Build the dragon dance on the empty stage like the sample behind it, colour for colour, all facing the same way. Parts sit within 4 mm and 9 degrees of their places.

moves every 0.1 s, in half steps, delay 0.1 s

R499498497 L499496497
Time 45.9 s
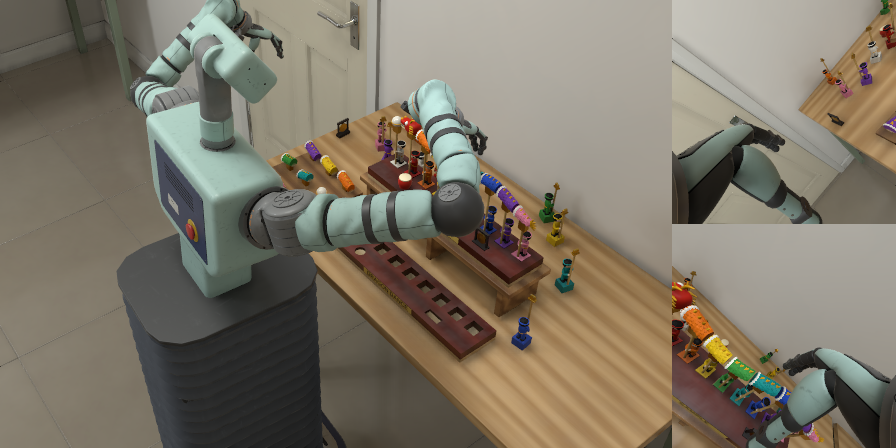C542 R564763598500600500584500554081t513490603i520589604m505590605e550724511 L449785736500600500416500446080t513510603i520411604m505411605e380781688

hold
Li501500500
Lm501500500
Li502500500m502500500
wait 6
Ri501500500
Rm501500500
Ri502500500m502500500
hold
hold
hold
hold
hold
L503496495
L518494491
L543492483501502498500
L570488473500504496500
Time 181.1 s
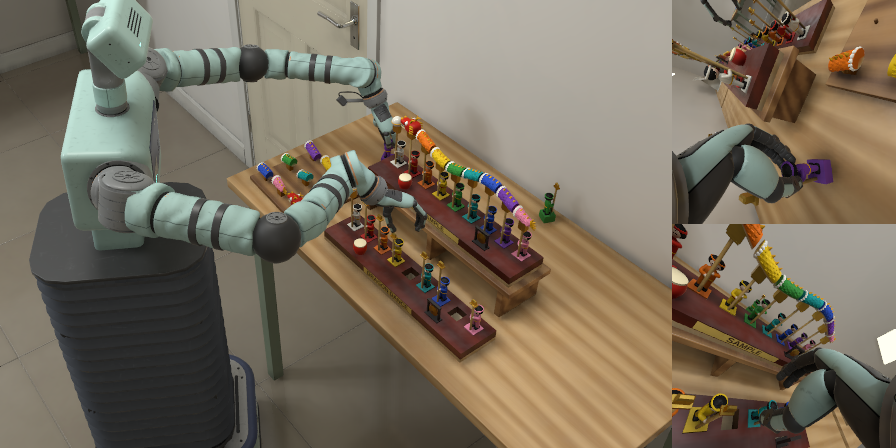C542 R532801592515599496599485505040t513513605i520565606m505566606e472750524 L531821695516594529450483585015t513475604i520449604m506447605e442769708

R408470590509480509500 L495396491500486500500
R405476591509480509500 L492376488500482500500t500493498i499503500m500505499
R405476591511480510500 L492368483500478500500t500491497i499504499m499505498e502428510
R406478589509480509500 L490368473500474500500m499506498
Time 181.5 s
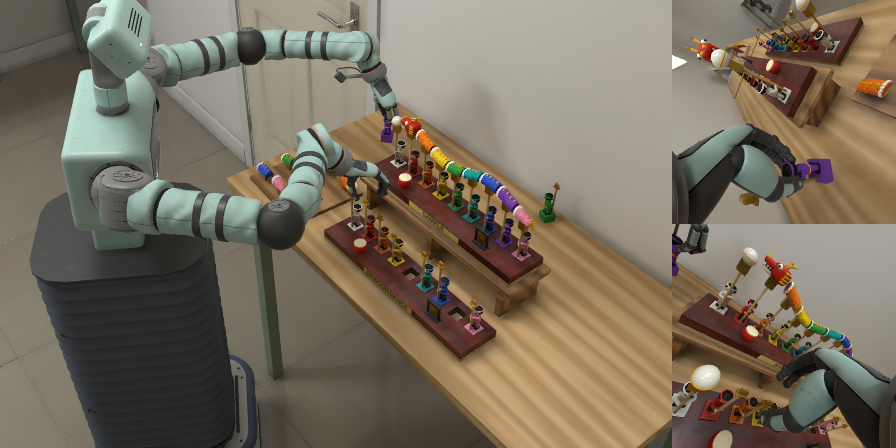C542 R511795612509599505598490519040t513513605i520565606m505566606e474748531 L531796693513594531439483577014t513475604i520449605m506447605e441756713

R406478589509480509500 L487374465500468500500t500491498i499505499
R408478590508480510500 L482388454500458500500
R409480588508480510500 L477406441498450499500
R409488588508480510500 L473436426497444501500
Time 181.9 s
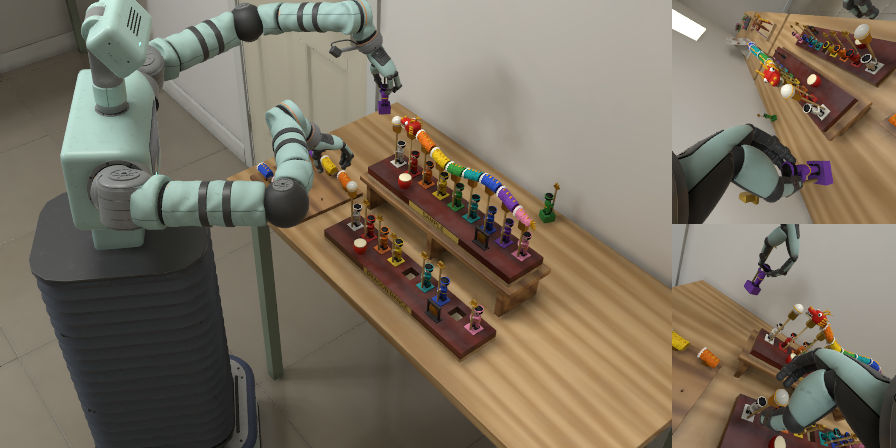C542 R493791630502599511595495532040t513513605i520565606m505566606e475746541 L528774685505594533421483559014t513475604i520449605m505447605e442744712

R409498588508478510500 L467464414499438502500
R416526582508478510500 L466478407500436500500
R424556573508480510500 L466480407498434499500
R438584557507484510500 L466482407497432501500
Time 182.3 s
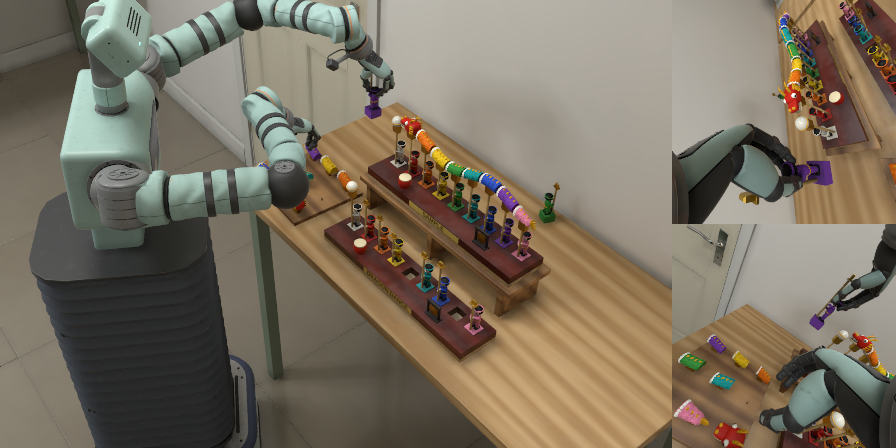C542 R472797652491598516588500548040t513513605i520565606m505566606e474752561 L519766664487594530402483510014t513475604i520450605m505448605e447730702

R451600544506486507500 L466482407499430502500
R467598529504488506500 L464486406500428500500
R479586517505492504500 L465494409499430497500
R487560509504496502500e489540506 L469508424498436499500
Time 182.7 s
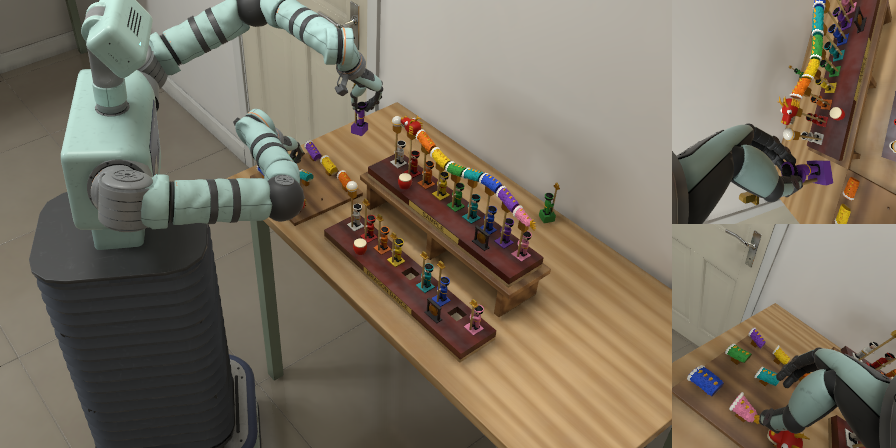C542 R463818660484597518583503556040t513513605i520565606m505566606e470768567 L512764644474595519410484459014t513475604i520450605m505448605e452718682

R492536503502498501500 L476518443500446500500
R497516501 L484520464500462500500
L491516482498478499500
R498498499 L494508493498490499500
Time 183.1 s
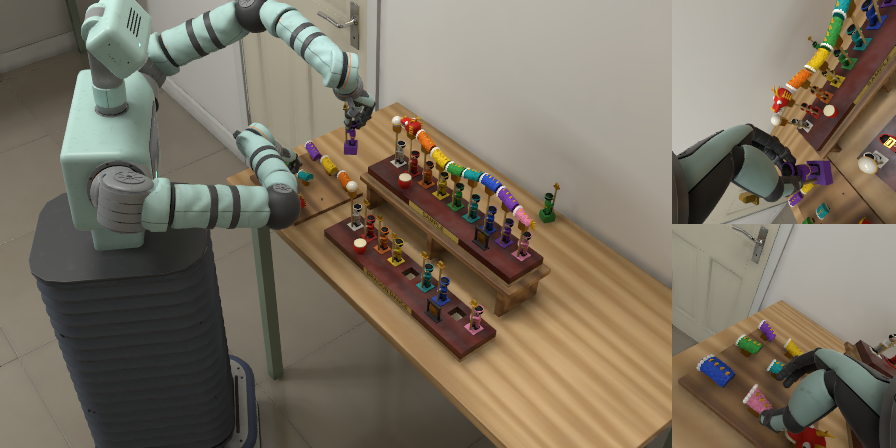C542 R463823660483597518582503557040t513513605i520565606m505566606e469770567 L508769635469595510427484434014t513475604i520450605m505448605e453716670

hold
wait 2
R498498499
hold
hold
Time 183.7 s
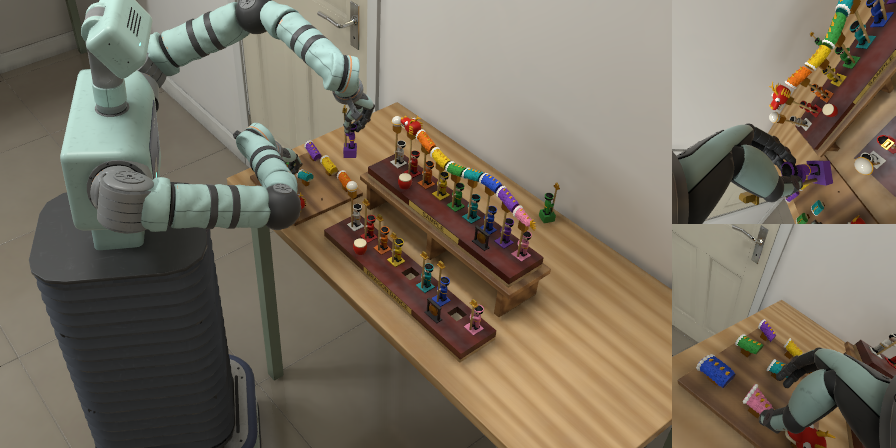C542 R463824660484597518582503557040t513513605i520565606m505566606e469770567 L508769635469595509428483433014t513475604i520450605m505448605e453716670

R493520501t500505500i500496500m500496500
R489542504t500510500i500491500m500491500
R491542505t500508500
R492532503t500506499i500497499m500497499
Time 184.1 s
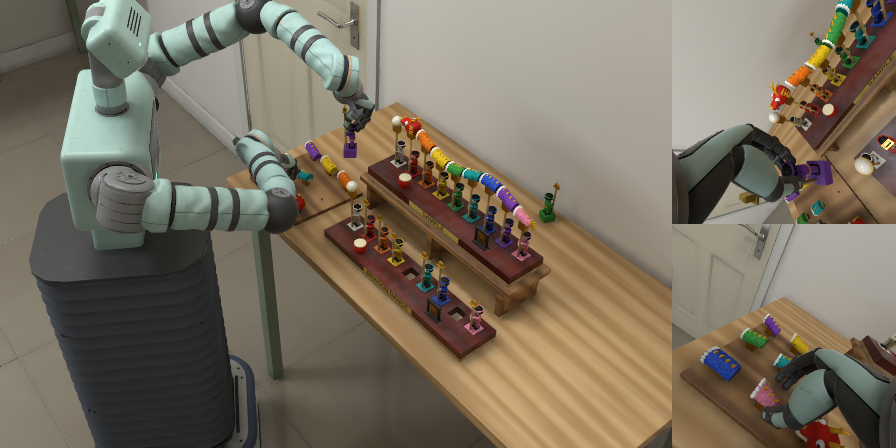C542 R461831661483597518582504557026t513520605i520558606m505559606e467775568 L508769635469595509428483433014t513475604i520450605m505448605e453716670

R496516500t500501500i500497500m500497500 Lt499490497
R497504501t500504500i500495500m500495500
hold
R498496499t499500500i500499500m500499500
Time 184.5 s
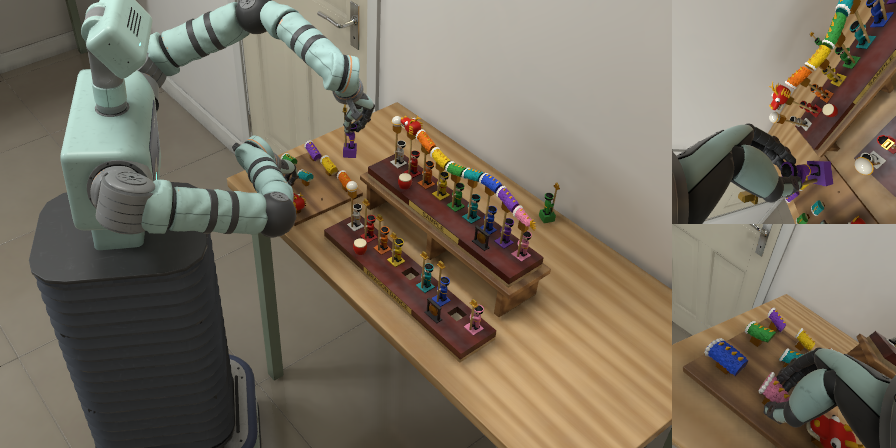C542 R461834662484597518582503557017t513524605i520554606m505554606e466777569 L508769635469595509428483433014t512475604i520450605m505447605e453716670

Rt500504499i500497499m500497499
Rt501509497i499495498m500496498
Rt501512497i499493498m500494498
R498494499t501510497
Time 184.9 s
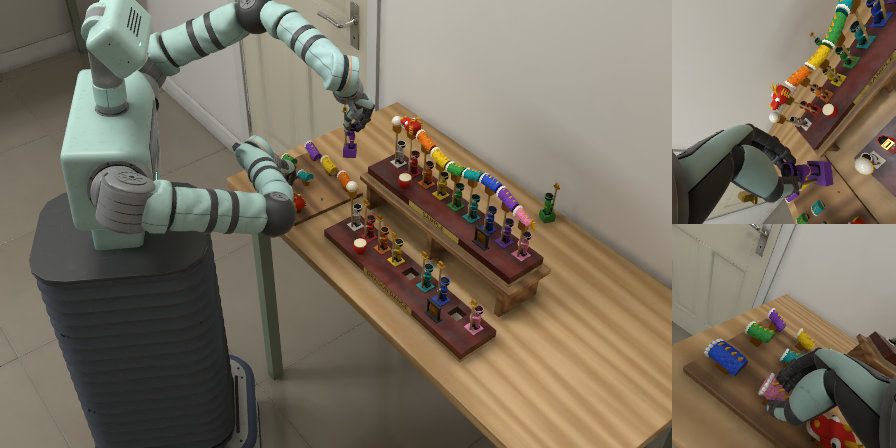C542 R461833662484597518582503557014t513526604i520553605m505552605e466777569 L508769635469595509428483433014t512475604i520450605m505447605e453716670

R498482499
R497466497
R490442484
R481424469e523452478
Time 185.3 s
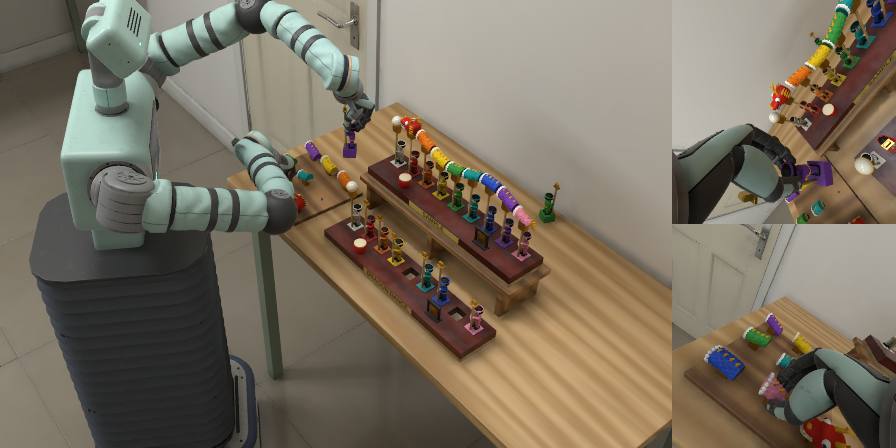C542 R460826660484597518582503556014t513526604i520552605m505552605e468773568 L508769635469595509428483433014t512475604i520450605m505447605e453716670

R470424446
R459430426
R460442424
R464458435
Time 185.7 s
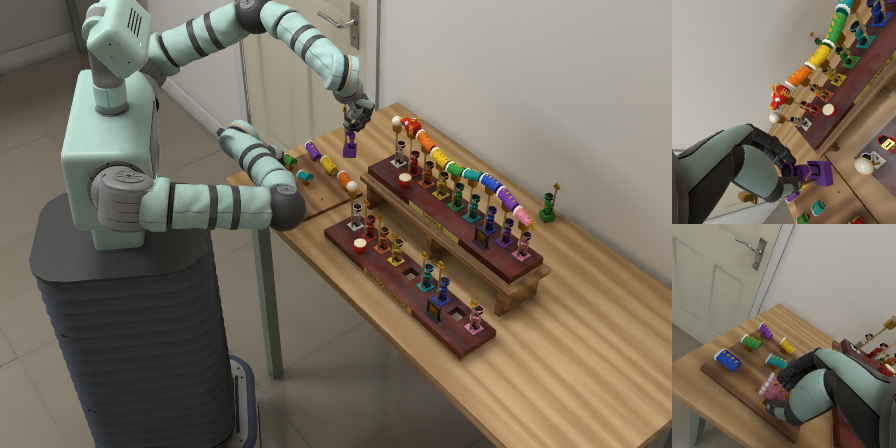C542 R453811647484597519583503556014t513526604i520552605m505552605e473764558 L508769635469595509428483433014t512475604i520450605m505447605e453716670

R473478454 Lt501490497
R482496472
hold
hold
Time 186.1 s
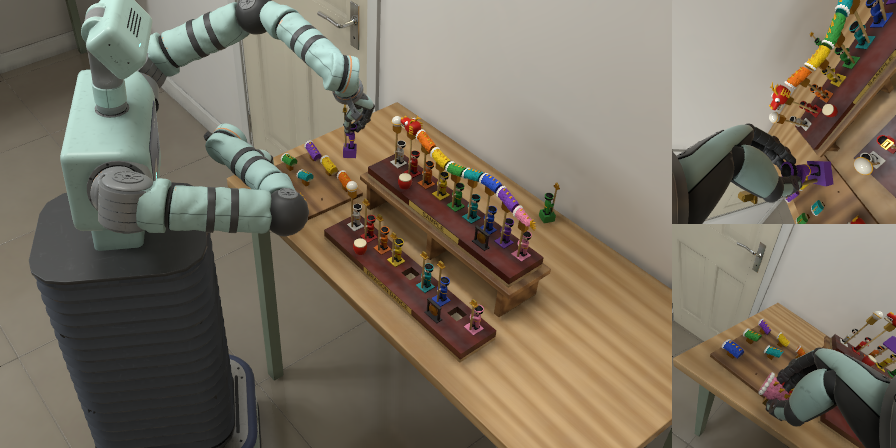C542 R449809640484597519582503557014t513526604i520552605m505552605e474762553 L508769635469595509428483433013t512475604i520450605m505447605e453716670

hold
R496496498
hold
hold
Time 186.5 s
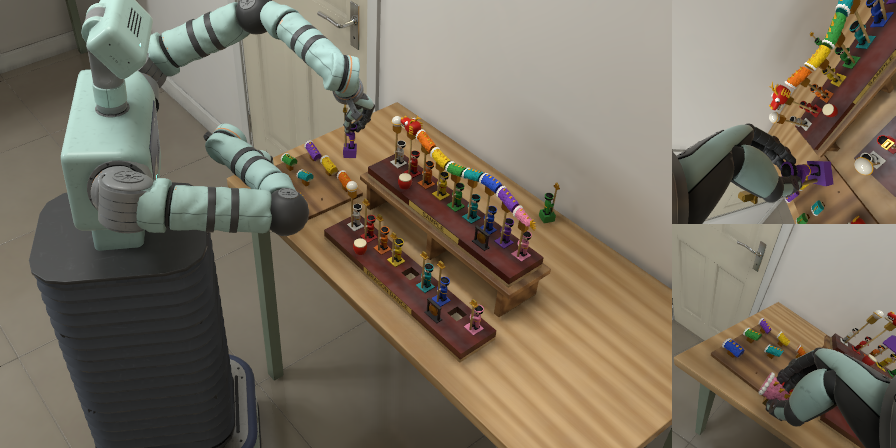C542 R449809639484597518582503557014t513526604i520552605m505552605e474762553 L508769635469595509428483433013t512475604i520450605m505447605e453716670

B500497502
B500492504
B501486507
B502481511
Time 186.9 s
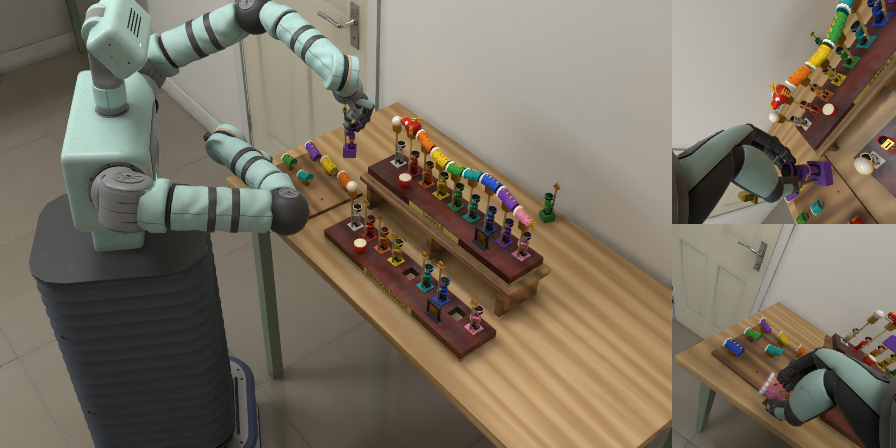C542 R449809638483597518582504558014t513526604i520552605m505552605e475762551 L508769634469595509429483432013t512475604i520450605m505447605e453716667

B502476514
R500498496 B502470517
B502465519
B503461522
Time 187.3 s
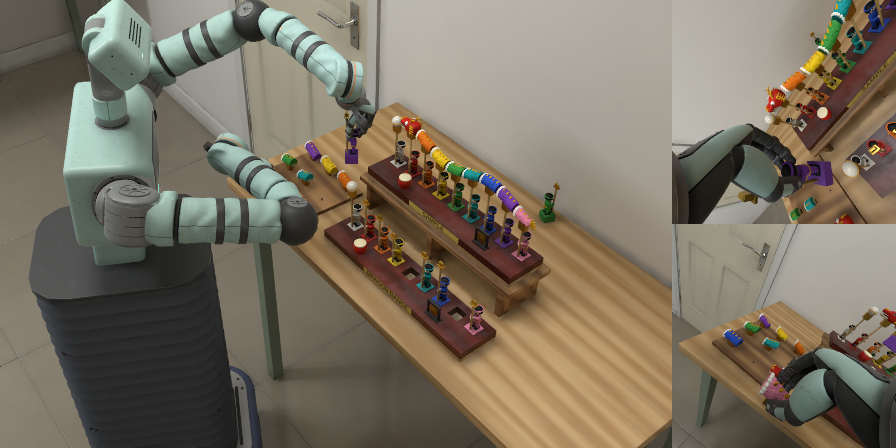C542 R450809628482597517579504562014t513526604i520552605m505552605e480762544 L509769627469595507432483428013t512475604i520450605m505447605e452716658

B503456525
B504451527
B504447529
B505444531
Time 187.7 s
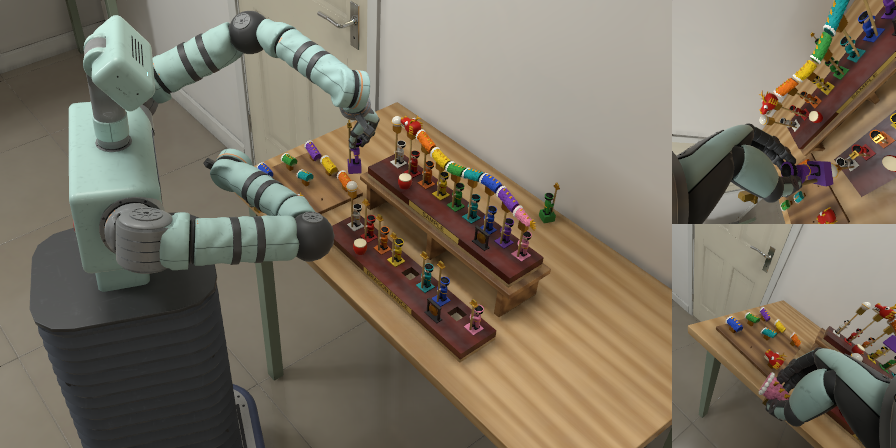C542 R453809613481597515573503568014t513526604i520552605m505552605e490762531 L511769617468595505439483423013t512475604i520450605m505447605e452716643

B505441533
Rt500509498 B505437535
B506435537
B506433538
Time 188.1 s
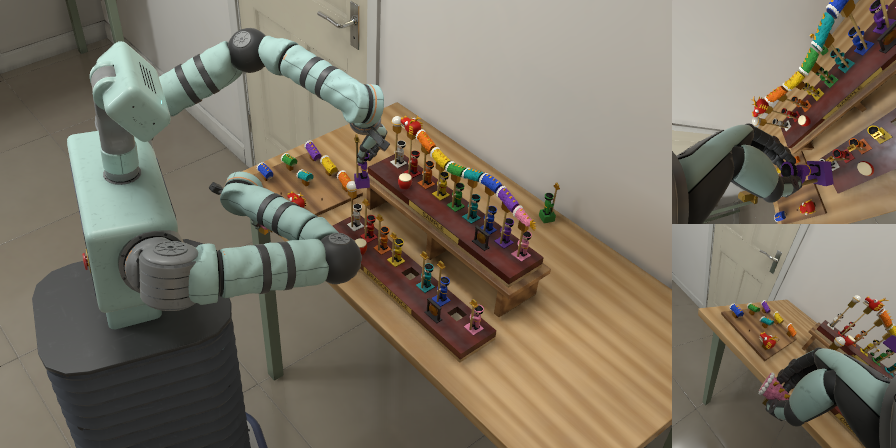C542 R458809594480597513565503576014t512526604i520552605m505552605e503762517 L516769604468595501447483417013t512475604i520450605m505447605e454716624

B506431538
B507429539
B507429540
B506429540
